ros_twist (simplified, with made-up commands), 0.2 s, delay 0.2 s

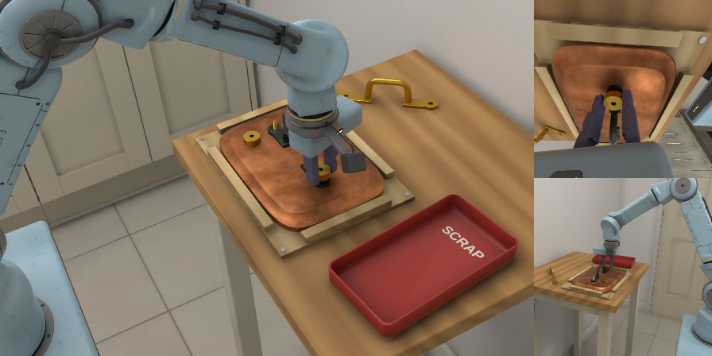R 543 -97 51, 0 0 -100, -96 -28 0, 25. Camera 198 -744 709, 29 69 -67, 89 -45 -8

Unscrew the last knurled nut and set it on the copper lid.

twist: {linear: {x: 0.013, y: -0.009, z: 0.000}, angular: {x: -0.01, y: 0.00, z: 1.59}}
gripper: {position: 0.015}
